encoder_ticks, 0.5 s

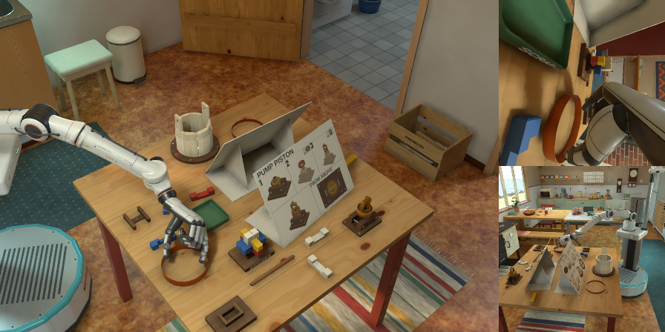R joints 21 71 48 -86 42 23, 816 -468 51, -22 -73 -65, 96 -29 -1, 66, tips 21 7 176, 21 126 178, 9 61 105, -14 57 94, -30 56 85. Torso joints 535. Base. Camera 876 -1583 1464, 10 73 -68, 99 -14 0
2281,2858,2589,1065,2525,2310,66,21,7,176,21,126,178,9,61,105,-14,57,94,-30,56,85,535,0,0,2048

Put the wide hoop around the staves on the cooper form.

2279,2881,2581,1034,2523,2348,66,21,7,176,21,126,178,9,62,105,-14,57,94,-30,56,84,535,0,0,2048
